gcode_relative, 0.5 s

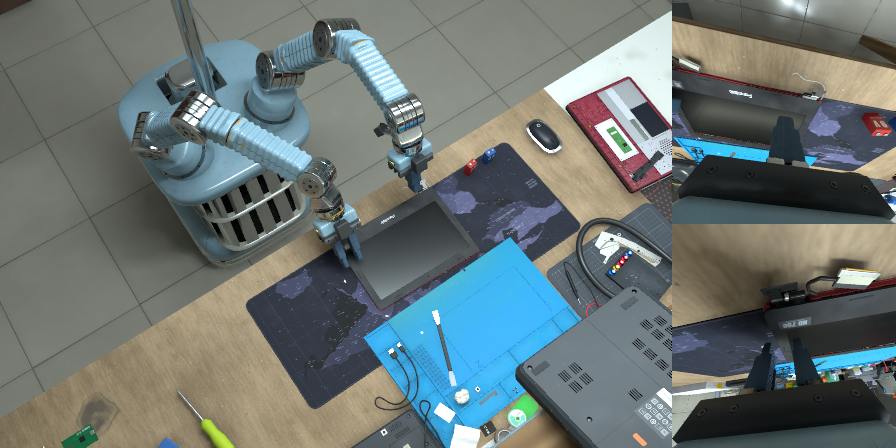R 685 18 792, 65 -2 -76, 3 100 0, 27. L 633 237 846, 34 0 -94, 0 100 0, 0. Camera 1147 -345 2291, -34 23 -91, 56 83 1

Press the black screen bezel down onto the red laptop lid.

T1 G91 G1 X0.0 Y0.5 Z4.7
T2 G91 G1 X0.0 Y0.0 Z0.0 A0.0 B0.0 C0.0 S0.2
